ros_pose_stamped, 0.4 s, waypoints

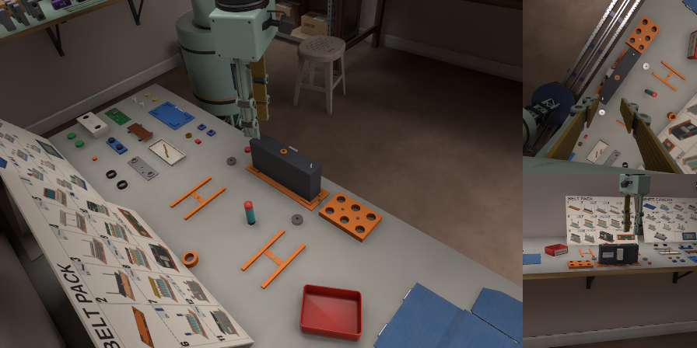R 588 -365 170, -1 -1 -100, 45 -89 0, 54. Base. Camera 1051 -761 606, -54 46 -71, 71 70 -9
pose: {position: {x: 0.5882, y: -0.3649, z: 0.1702}, orientation: {x: 0.973, y: 0.233, z: -0.006, w: 0.003}}
gripper: {position: 0.0544}
base: {forward: 0.0000, left: 0.0000, turn_left: 0.000}

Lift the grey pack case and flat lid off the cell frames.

pose: {position: {x: 0.6496, y: -0.3498, z: 0.1545}, orientation: {x: 1.000, y: 0.010, z: 0.000, w: 0.000}}
base: {forward: 0.0001, left: 0.0001, turn_left: 0.000}
